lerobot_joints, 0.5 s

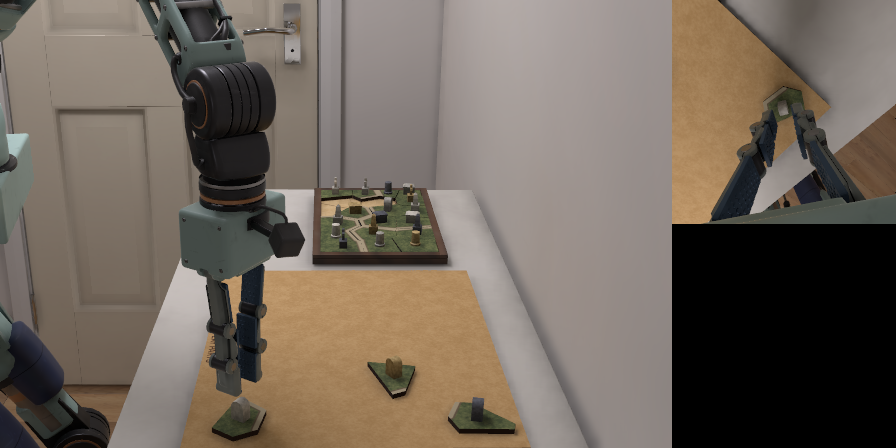R joints 37 46 -23 86 20 52 -24, 377 -443 79, 0 0 -100, -67 -74 0, 22. Torso joints 367. Base. Camera 331 -1270 553, 16 92 -36, 99 -17 1
{"j1.pos": 36.8, "j2.pos": 45.8, "j3.pos": -22.5, "j4.pos": 86.4, "j5.pos": 20.3, "j6.pos": 51.9, "j7.pos": -23.8, "grip.pos": 16, "t1.pos": 366.8, "forward.pos": 0.0, "left.pos": 0.0, "turn_left.pos": 0.0}

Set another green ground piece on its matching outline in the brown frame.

{"j1.pos": 36.5, "j2.pos": 48.2, "j3.pos": -22.5, "j4.pos": 87.3, "j5.pos": 22.0, "j6.pos": 48.7, "j7.pos": -24.8, "grip.pos": 16, "t1.pos": 366.8, "forward.pos": -0.1, "left.pos": -0.2, "turn_left.pos": 0.0}
